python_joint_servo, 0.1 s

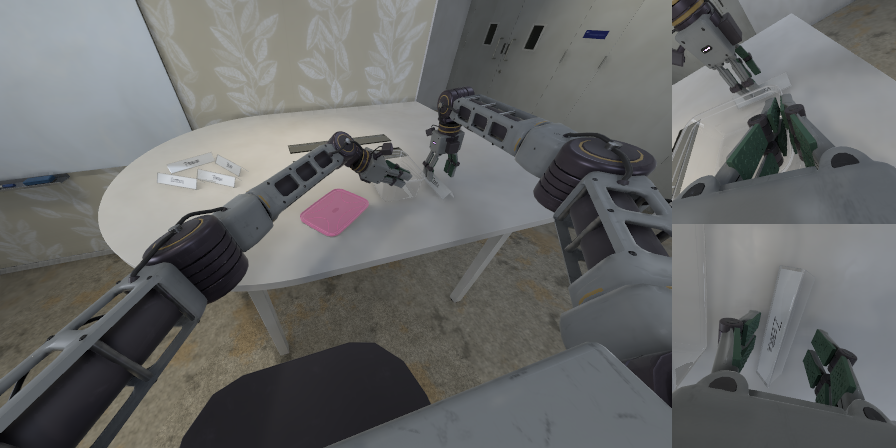R joints 97 49 -97 47 -92 92 3, 693 -580 52, -2 -11 -99, -11 -99 11, 68. L joints 80 -19 -73 34 -63 50 -67, 628 -388 99, -4 -88 -47, -99 11 -13, 5. Torso joints 294. Camera 107 -27 465, 70 -20 -68, -28 -96 0
right.servo_j([1.689, 0.858, -1.696, 0.816, -1.599, 1.604, 0.058])
right.gripper.move(0.068)
left.servo_j([1.396, -0.337, -1.272, 0.594, -1.108, 0.881, -1.169])
left.gripper.move(0.005)
torso.move(0.294)

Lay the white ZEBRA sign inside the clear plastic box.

right.servo_j([1.676, 0.860, -1.696, 0.818, -1.599, 1.591, 0.060])
left.servo_j([1.398, -0.345, -1.270, 0.581, -1.105, 0.888, -1.171])
left.gripper.move(0.000)
